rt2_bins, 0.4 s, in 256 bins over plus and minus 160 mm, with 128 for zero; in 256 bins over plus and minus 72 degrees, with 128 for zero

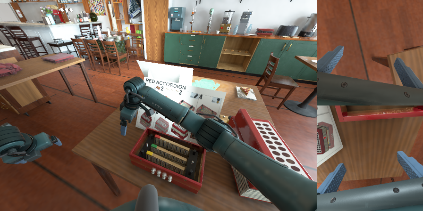R 512 104 137, 7 25 -97, -95 30 1, 108. L 417 454 97, 38 30 -87, 61 -79 -1, 107. Base. Head -4 38. Camera 115 -6 548, 78 -6 -62, -7 -100 0

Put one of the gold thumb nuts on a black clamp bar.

0 128 128 116 128 128 128 6 128 128 116 128 128 128 8 128 128 128 128 128
